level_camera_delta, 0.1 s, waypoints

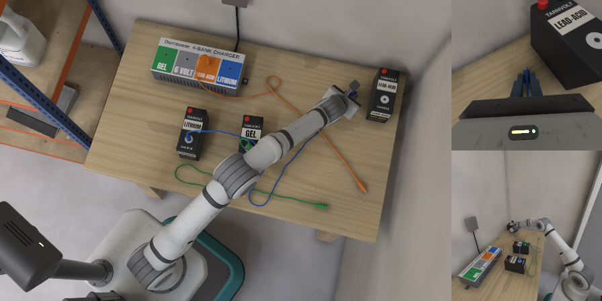R 333 1511 620, 49 70 52, 74 -1 -67, 14. Base. Camera 1538, -5 96 28, 100 6 0

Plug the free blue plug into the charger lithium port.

R490479502495493495487 B500500499
